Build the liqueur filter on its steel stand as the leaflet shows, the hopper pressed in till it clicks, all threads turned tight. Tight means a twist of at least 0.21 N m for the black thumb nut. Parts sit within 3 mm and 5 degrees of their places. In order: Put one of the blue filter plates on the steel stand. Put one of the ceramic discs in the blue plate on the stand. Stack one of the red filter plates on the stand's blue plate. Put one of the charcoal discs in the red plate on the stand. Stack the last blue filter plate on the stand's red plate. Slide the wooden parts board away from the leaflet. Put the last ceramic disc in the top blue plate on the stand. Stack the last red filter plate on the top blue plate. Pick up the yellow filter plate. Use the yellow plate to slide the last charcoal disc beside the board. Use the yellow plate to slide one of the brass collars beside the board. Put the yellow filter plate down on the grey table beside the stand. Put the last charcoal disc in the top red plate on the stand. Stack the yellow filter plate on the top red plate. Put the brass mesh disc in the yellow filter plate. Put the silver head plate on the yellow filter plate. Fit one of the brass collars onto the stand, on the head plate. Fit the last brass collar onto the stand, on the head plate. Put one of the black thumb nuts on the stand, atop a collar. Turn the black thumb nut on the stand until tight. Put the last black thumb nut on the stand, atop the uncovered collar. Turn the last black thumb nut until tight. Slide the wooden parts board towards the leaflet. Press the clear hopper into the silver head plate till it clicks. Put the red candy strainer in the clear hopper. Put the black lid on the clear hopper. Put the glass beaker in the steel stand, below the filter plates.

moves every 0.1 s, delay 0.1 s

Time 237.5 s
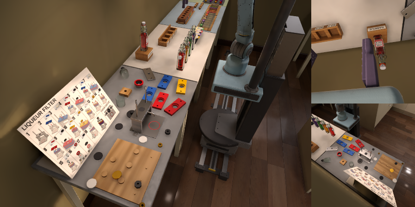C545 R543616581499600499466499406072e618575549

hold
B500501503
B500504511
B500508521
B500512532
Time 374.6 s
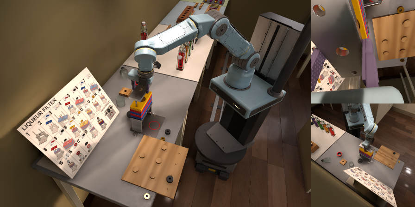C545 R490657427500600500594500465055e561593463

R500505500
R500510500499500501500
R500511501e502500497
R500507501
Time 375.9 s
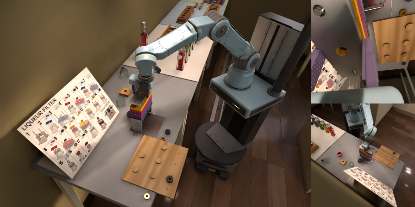C545 R490665427500600499594500465055e561594462

R500512500
R500507500500500500510
R501503500500500500509
hold
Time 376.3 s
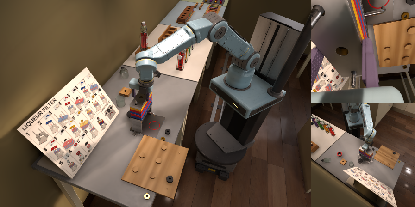C545 R490669427500600499594500465059e560596461

R500500500
hold
R501500500
R503498499
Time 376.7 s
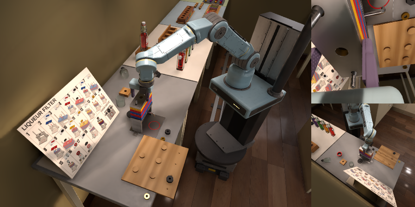C545 R490670427500600499594500465064e560596461

R504490498
R506483495
R519483485
R533488474
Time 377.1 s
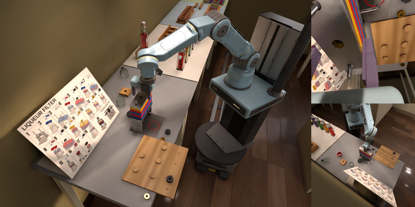C545 R491666426500600499594500465064e562594461

R541495468
R540505470501500500467
R534521474
R528534478
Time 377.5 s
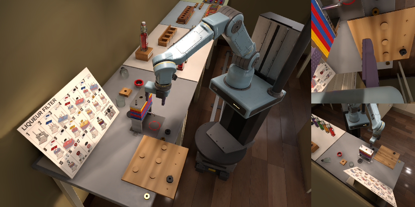C545 R509665413500600500594500465061e572588457

R519545485
R513548490
R508552495
R504549497
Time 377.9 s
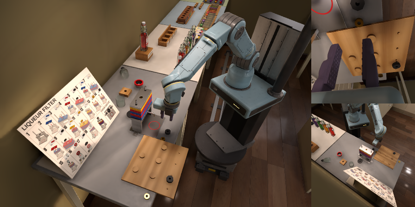C545 R517684406500600500594500465031e573591450

R502540499
R501527499
R501513500
hold
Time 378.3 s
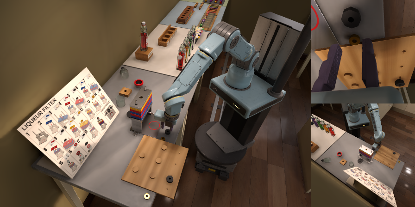C545 R518700406500600500594500465031e569599446

hold
hold
R495505496
R491511491
R488520488
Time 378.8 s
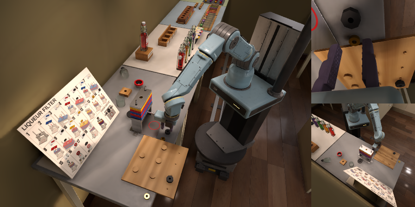C545 R517701405500600500593500464031e568600445

R489526487
R493523492
R497516497
R500507500
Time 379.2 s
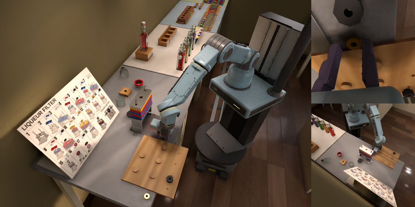C545 R513709401500600500594500465031e564610441

R500503500
R500500500
R500500500500500500486
hold
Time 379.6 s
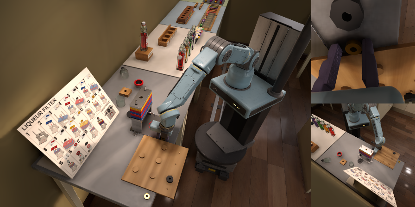C545 R513712400500600500593500464031e564612441

hold
hold
R500498500
R500489500
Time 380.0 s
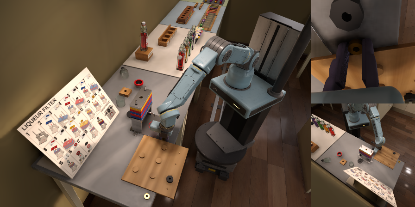C545 R513712400500600500593500464020e564612441

R499478501500500500496
R498464503
R496454506
R494449512e511474513
